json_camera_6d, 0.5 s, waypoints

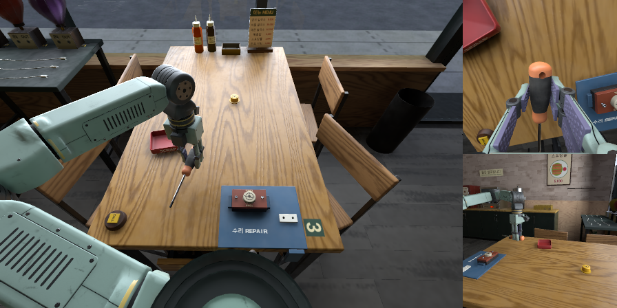R -118 13 647, 2 65 76, 97 18 -18, 32. Base. Head 0 50. Camera 597, 0 -64 -77
{"arm": {"position": [-0.118, 0.013, 0.647], "rotation": [0.252, -0.736, 0.628, 0.967, 0.179, -0.179], "gripper": 0.032}, "base": [0.000, 0.000, 0.000], "head": [0.001, 0.872]}

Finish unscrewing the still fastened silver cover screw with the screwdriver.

{"arm": {"position": [-0.110, 0.013, 0.603], "rotation": [0.809, -0.453, 0.376, 0.578, 0.494, -0.650], "gripper": 0.000}, "base": [0.000, 0.000, 0.000], "head": [0.000, 0.872]}
